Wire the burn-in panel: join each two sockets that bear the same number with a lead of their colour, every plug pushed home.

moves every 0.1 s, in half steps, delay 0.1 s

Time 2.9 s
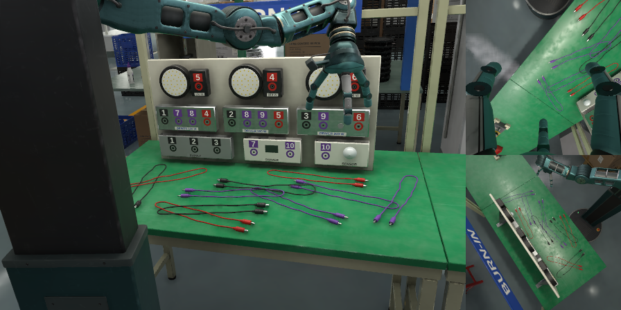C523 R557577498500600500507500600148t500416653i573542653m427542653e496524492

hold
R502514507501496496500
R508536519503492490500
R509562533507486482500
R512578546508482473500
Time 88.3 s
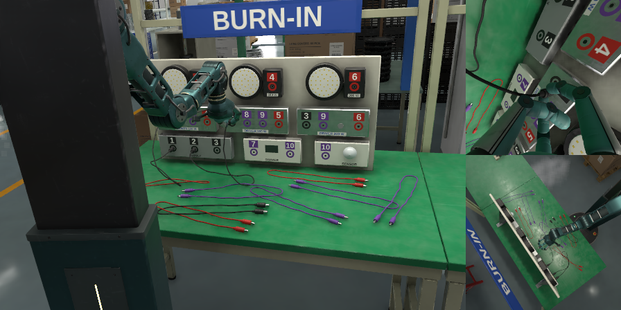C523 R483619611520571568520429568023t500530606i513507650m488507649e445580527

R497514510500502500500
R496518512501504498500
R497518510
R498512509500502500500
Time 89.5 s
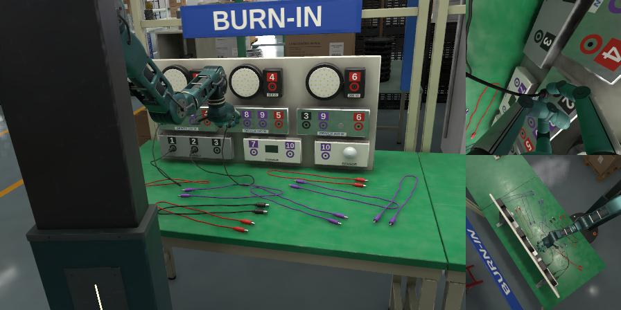C523 R483624616522571567522429567023t500530606i513507650m488507649e445578530

R502500507
R502498507
R502498507
hold
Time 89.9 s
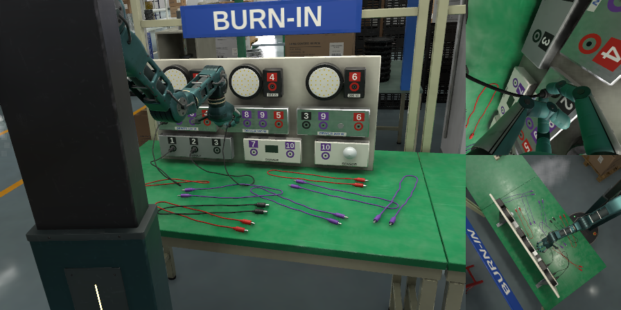C523 R483623617522571567521429567023t500530606i513507649m488507649e445577531

hold
hold
hold
hold
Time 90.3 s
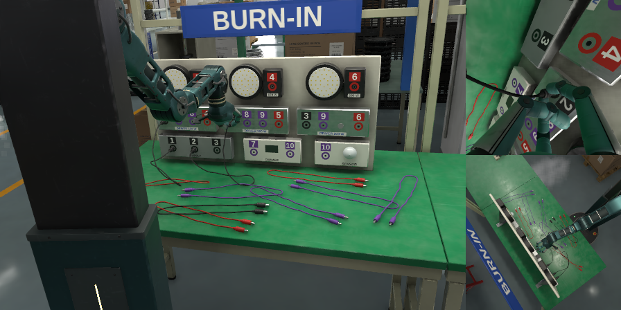C523 R483624618522571567521429567023t500530606i513507649m488507649e445577532

hold
hold
hold
R501502498507498498500
R501504498512496497500
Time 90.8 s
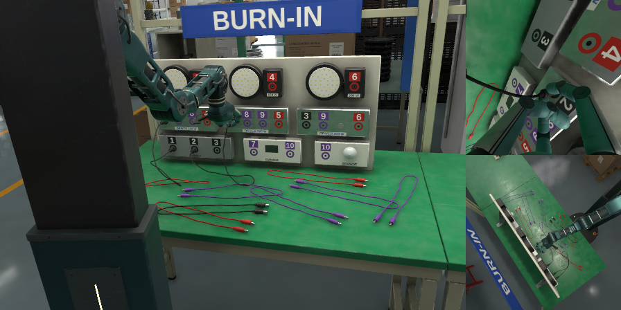C523 R483624617522571567521429567023t500530606i512507649m487507649e445577532

R502504501
R502500504
R504500511
R506500515
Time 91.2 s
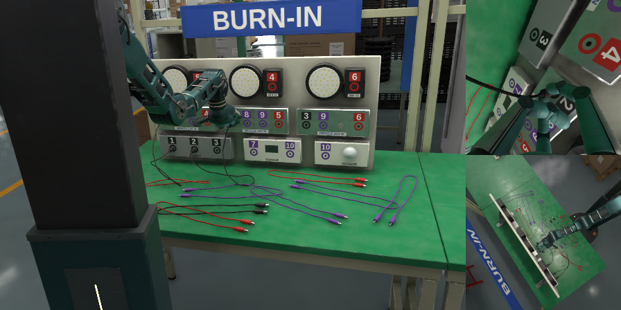C523 R483624618521567572519425564023t500530606i512507649m487507649e445578530

R508500519
R508500525
R510500529
R510502526
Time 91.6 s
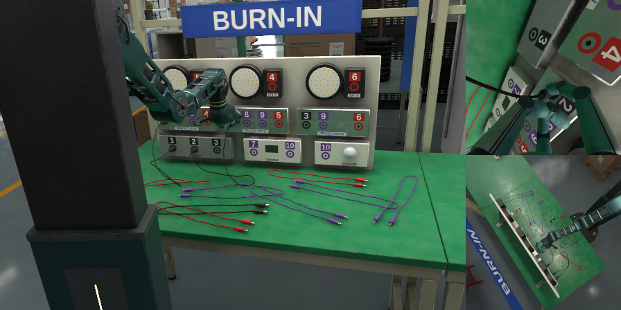C523 R483624619521567571519426564023t500530606i512507649m487507649e445577531

hold
hold
hold
R506500515
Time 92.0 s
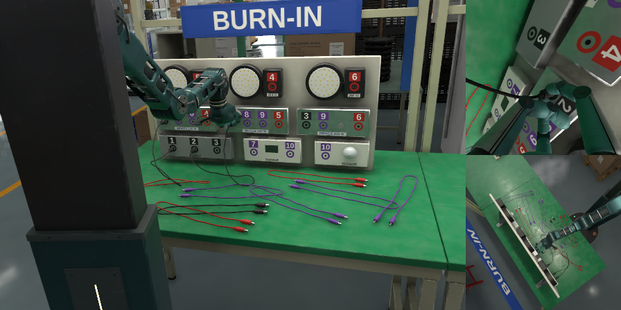C523 R484624620521567571519426564023t500530606i512507648m487507649e446576532

R503500505
R502500501
R500500497
R498500496
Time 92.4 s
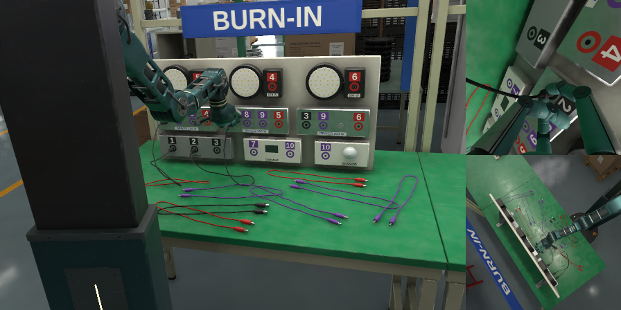C523 R484624619521567572519425564023t500530606i512507649m487507649e445578530

R498500496
hold
hold
Ri510506498m490506498
hold
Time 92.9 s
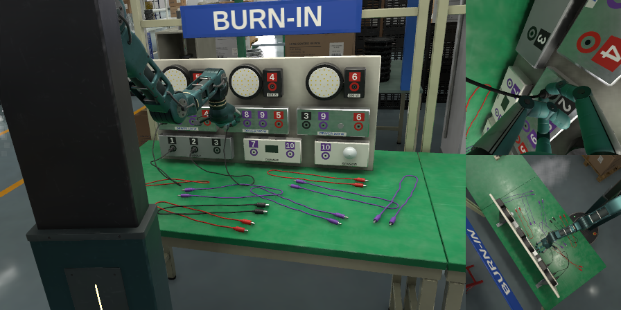C523 R483624619522566572519425564023t500530606i512507649m487507649e445578530

Ri511506497m489506497
Ri511506501m489506501
Ri504502504m496502504
Ri499499505m501499505
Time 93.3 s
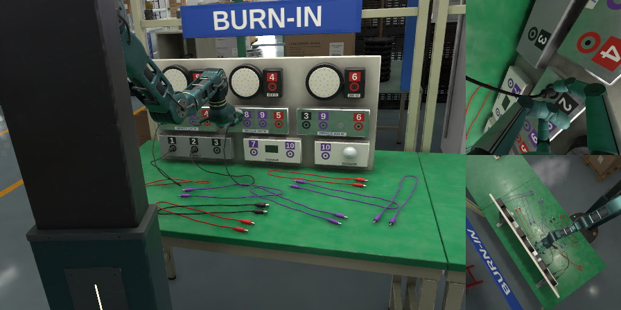C523 R483624619522567572519425564044t500530606i526515648m474515648e445578530

Ri497498504m504498504
Ri497498502
Ri498499501
hold
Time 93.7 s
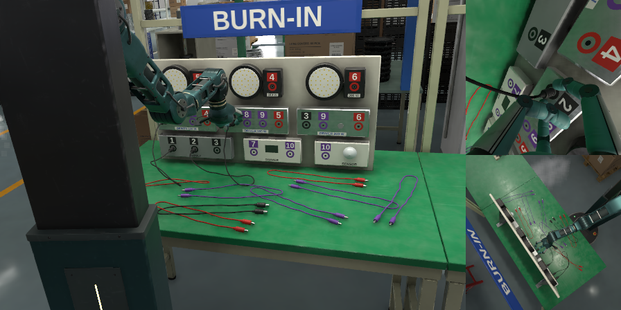C523 R483624619521567571519425564039t500530606i523513652m477513652e445578530

hold
R495480481
R488462460
R480456433501498498500
R473462412501494498500
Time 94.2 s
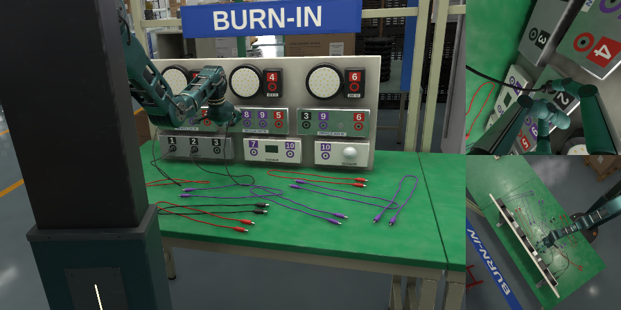C523 R482619613522566572519425564038t500530606i522513652m477513652e442583524

R468478400503476497500
R466492398504456495500
R468502405505444494500
R469504417505438494500
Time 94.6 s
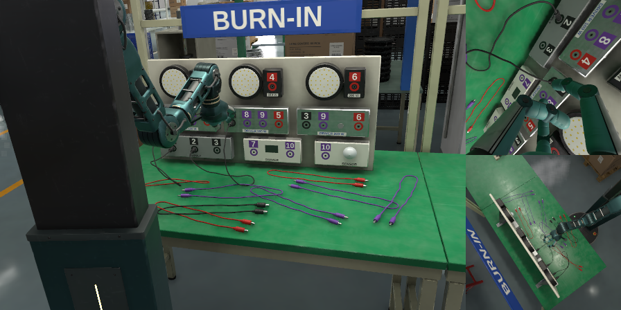C523 R475615592507564576503424564038t500530606i522513652m477513652e438591507

R472506426505436494500
R471508433505436497500
R470512445504436498500
R470516461501436498500
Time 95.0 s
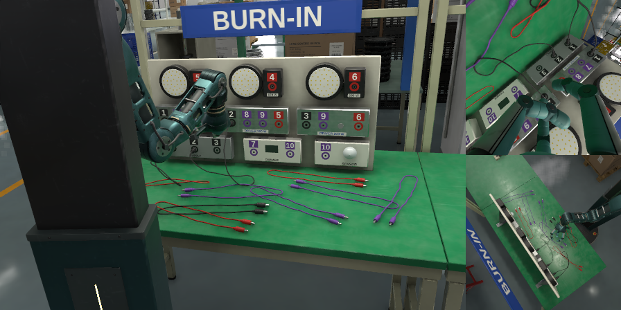C523 R469616579478562576476422557038t500530606i522513652m477513652e437593500

R470522476500436497500
R471524492497436497500
R469530506494436498500
R467532519491436495500
